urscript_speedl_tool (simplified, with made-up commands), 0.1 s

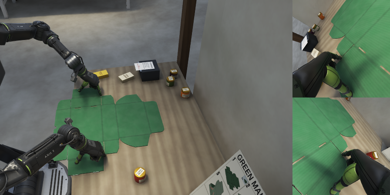R -235 967 673, -19 98 -9, 89 21 40, 77, tips 15 -16 121, 22 111 122, 5 40 64, -10 37 59, -21 38 54. L -310 965 1129, -21 97 9, -98 -20 -6, 73, tips 15 16 122, 23 -104 125, 6 -40 64, -9 -38 58, -21 -37 55. Base. Camera 989, 0 67 75, 100 -1 0

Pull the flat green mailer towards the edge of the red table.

right: speedl(in_tool([0.001, -0.084, 0.007, 0.00, 0.00, 0.00]), a=5)
right: rq_move(58)
right: set_thumb([0.000, 0.000, 0.000])
right: set_index([-0.008, -0.044, 0.007])
right: set_middle([0.000, 0.000, 0.000])
right: set_ring([0.000, 0.000, 0.000])
right: set_little([0.000, 0.000, 0.000])
left: speedl(in_tool([0.015, 0.074, 0.003, 0.00, 0.00, 0.00]), a=5)
left: rq_move(66)
left: set_thumb([0.000, 0.000, 0.000])
left: set_index([-0.017, -0.007, -0.010])
left: set_middle([0.000, 0.000, 0.000])
left: set_ring([0.000, 0.000, 0.000])
left: set_little([0.000, 0.000, 0.000])
set_base([0.000, 0.000, 0.00])
